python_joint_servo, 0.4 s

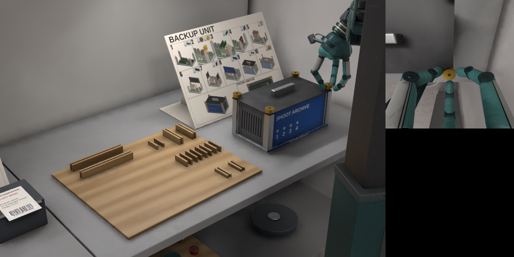R joints 26 38 54 38 -107 73, 534 -147 145, 0 0 -100, -4 -100 0, 29, tips 0 -26 152, 21 12 152, -15 9 152. Torso joints 812. Base. Camera -926 557 816, 87 -17 -46, -19 -98 -1
arm.servo_j([0.451, 0.663, 0.950, 0.668, -1.864, 1.274])
arm.gripper.move(0.029)
arm.move_thumb(0.000, -0.026, 0.152)
arm.move_index(0.021, 0.012, 0.152)
arm.move_middle(-0.015, 0.009, 0.152)
torso.move(0.812)
base.move(0.000, 0.000, 0.000)

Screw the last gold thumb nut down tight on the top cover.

arm.servo_j([0.441, 0.675, 0.926, 0.667, -1.848, 1.274])
arm.gripper.move(0.030)
arm.move_thumb(0.000, -0.024, 0.152)
arm.move_index(0.019, 0.011, 0.152)
arm.move_middle(-0.018, 0.010, 0.152)
